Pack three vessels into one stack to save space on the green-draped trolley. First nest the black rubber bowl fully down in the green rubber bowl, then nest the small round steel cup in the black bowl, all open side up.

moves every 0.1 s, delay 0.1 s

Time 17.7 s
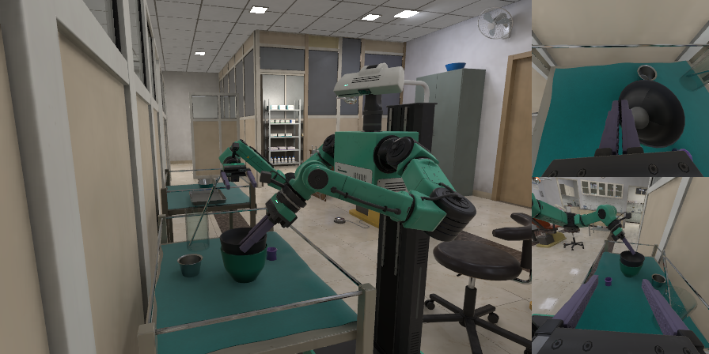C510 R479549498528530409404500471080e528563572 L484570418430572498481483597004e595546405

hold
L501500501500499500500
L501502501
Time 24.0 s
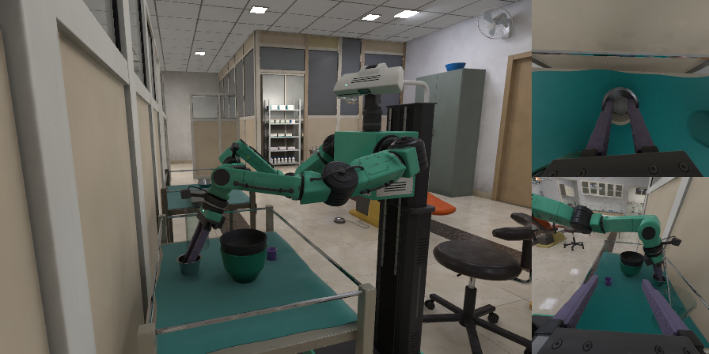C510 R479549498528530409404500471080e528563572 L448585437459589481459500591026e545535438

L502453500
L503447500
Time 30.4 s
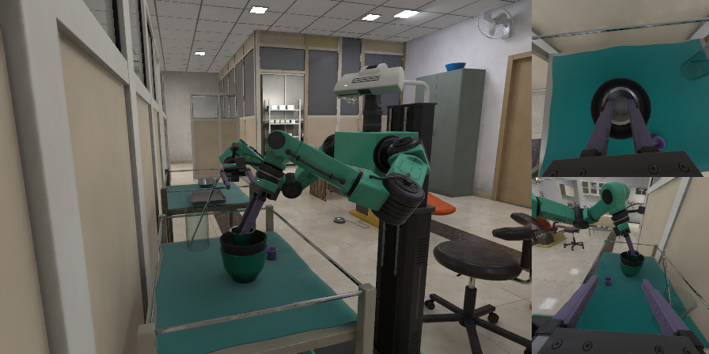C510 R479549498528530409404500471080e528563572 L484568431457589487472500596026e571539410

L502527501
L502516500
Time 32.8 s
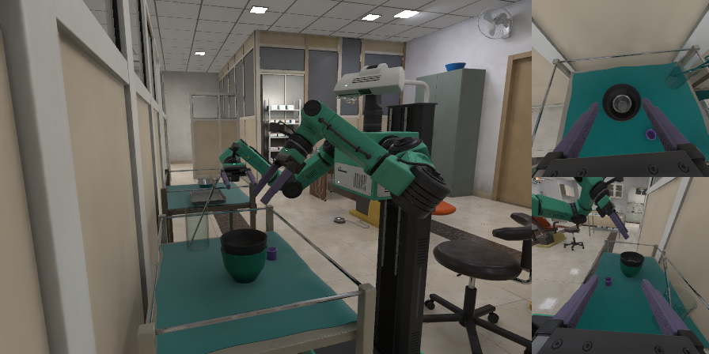C510 R480548498528530409404500471080e528563572 L494543434437575481472500596080e580533405

L500498500500500501500
hold
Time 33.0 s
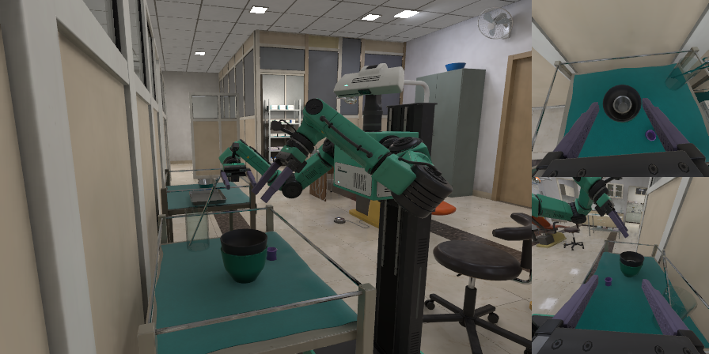C510 R479549498528530409404500471080e528563572 L494542434436574481472500596080e581532404

hold
hold
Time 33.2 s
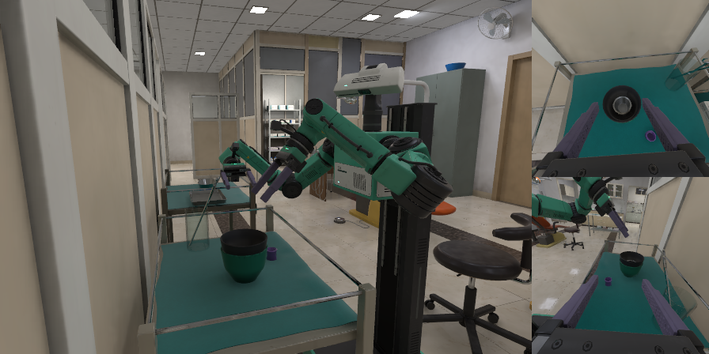C510 R479549498528530409404500471080e528563572 L494542434436574481472500596080e581533404

hold
hold
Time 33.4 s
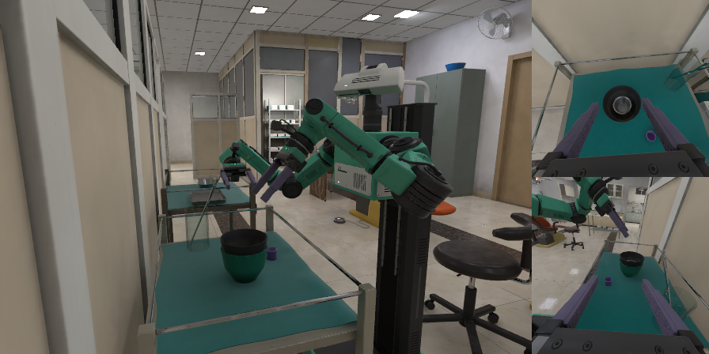C510 R479549498528530409404500471080e528563572 L494542434436574481472500596080e581533404

hold
hold
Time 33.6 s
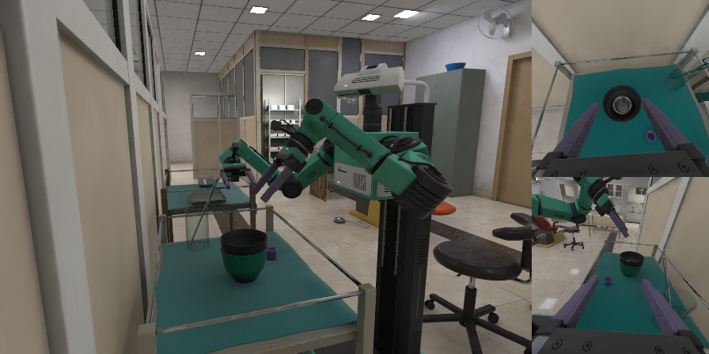C510 R479549498528530409404500471080e528563572 L494542434436574481472500596080e581533404

hold
hold
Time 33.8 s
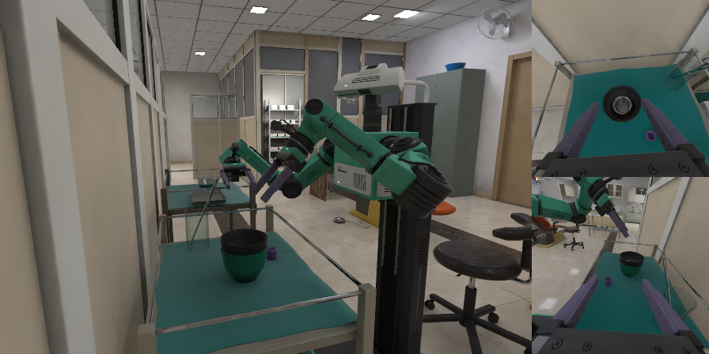C510 R479549498528530409404500471080e528563572 L494542434436574481472500596080e581533404

done
